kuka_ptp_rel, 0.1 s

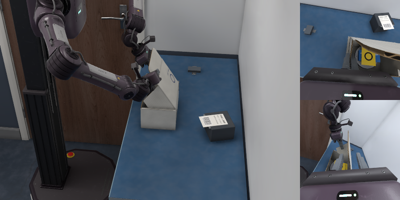R joints 72 66 -114 100 5 43 23, 458 -119 289, 14 96 -23, 85 1 53, 40. L joints 70 33 -109 111 -51 -62 156, 455 80 179, 61 1 -79, 4 -100 2, 2. Torso joints 910. Base. Camera 641 -1725 1351, -10 80 -60, 99 12 0

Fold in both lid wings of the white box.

R: PTP_REL {A1 0.00, A2 0.05, A3 -0.01, A4 0.00, A5 -0.01, A6 0.05, A7 -0.02}
R: GRIP(33.5)
L: GRIP(22.4)
